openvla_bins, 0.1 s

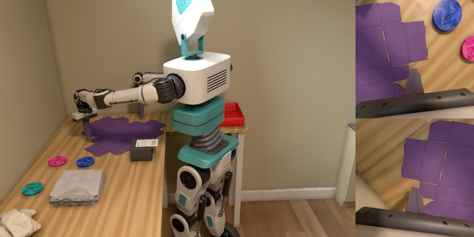R -236 -20 2095, 4 91 41, -68 32 -65, 0. L -512 108 1833, 4 91 41, -68 32 -65, 0. Base. Camera 873, -4 -91 -41

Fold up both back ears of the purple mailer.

128 136 131 128 129 128 1 129 136 133 128 129 128 0 128 128 128
